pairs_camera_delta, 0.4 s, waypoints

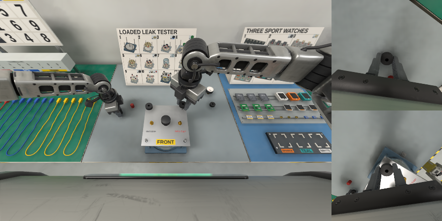R 70 -25 451, 0 53 85, 70 60 -37, 29. L -249 8 596, 0 53 85, -26 -82 51, 28. Base. Head 0 58. Camera 527, 0 -53 -85

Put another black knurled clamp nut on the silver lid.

R: position x=+0 y=+6 z=+9 grip=-10 | L: position x=+0 y=+0 z=+0 rotation rx=+0.3 ry=+0.0 rz=+0.1 grip=-10 | base forward=+0 left=+0 turn_left=+0.0 | head pan=+0.1 tilt=+0.0
